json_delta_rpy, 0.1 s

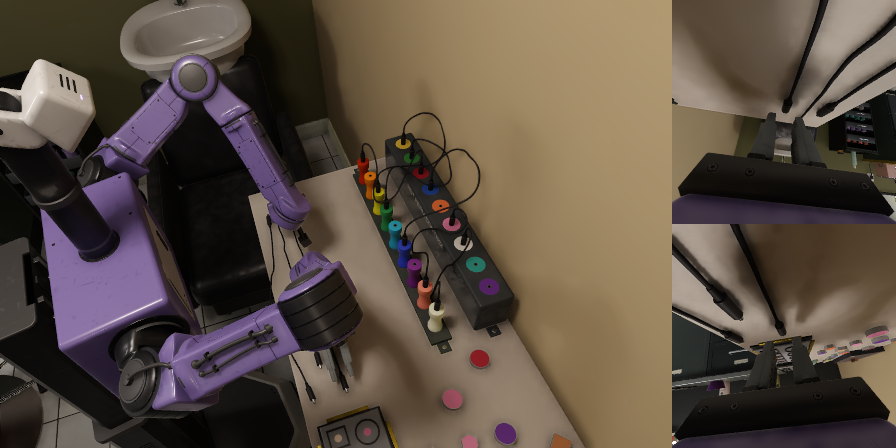R 345 -252 43, -12 -70 -71, 98 -18 0, 24. L 424 223 42, 12 70 -71, -99 17 0, 24. Base. Camera 240 -655 1006, 22 60 -77, 89 -45 -10

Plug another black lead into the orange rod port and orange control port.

{"right": {"position": {"x": -0.6, "y": 0.2, "z": -3.0}, "rotation": {"roll": 0.0, "pitch": 0.0, "yaw": -2.0}}, "left": {"position": {"x": -1.0, "y": 0.2, "z": -5.1}}}
